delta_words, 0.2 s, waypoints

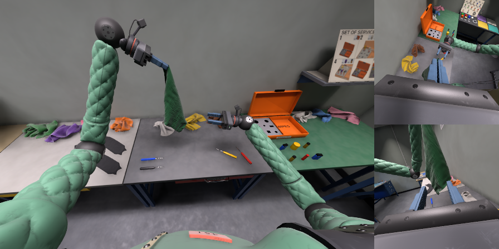R 129 473 537, -99 -9 10, 10 0 100, 50. L -95 195 557, 81 57 15, 19 0 -98, 2. Base. Head -5 44. Camera 1582, 0 70 71, 100 0 0

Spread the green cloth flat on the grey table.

R left 6 down 2 near 3 cw 2 tipleft 1 L left 5 down 1 away 5 ccw 5 close 2 B500500500
